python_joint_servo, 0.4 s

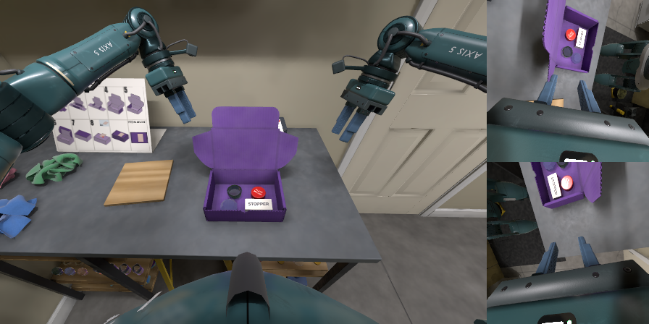R joints 107 44 -101 75 -60 95 -57, 511 -243 253, -17 28 -95, 98 -1 -18, 40. L joints 94 26 -77 52 -69 105 -56, 558 158 272, -23 -39 -89, -97 3 24, 40. Torso joints 405. Base. Head 1 43. Camera 112 2 518, 73 1 -68, 2 -100 0
right.servo_j([1.862, 0.773, -1.756, 1.302, -1.045, 1.654, -0.997])
right.gripper.move(0.040)
left.servo_j([1.646, 0.454, -1.341, 0.911, -1.196, 1.834, -0.973])
left.gripper.move(0.040)
torso.move(0.405)
base.move(0.000, 0.000, 0.000)
head.move(0.017, 0.750)

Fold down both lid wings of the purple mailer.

right.servo_j([1.754, 0.455, -1.711, 0.717, -0.968, 1.772, -1.206])
left.servo_j([1.660, 0.338, -1.378, 0.526, -1.255, 1.893, -1.217])
head.move(0.015, 0.747)
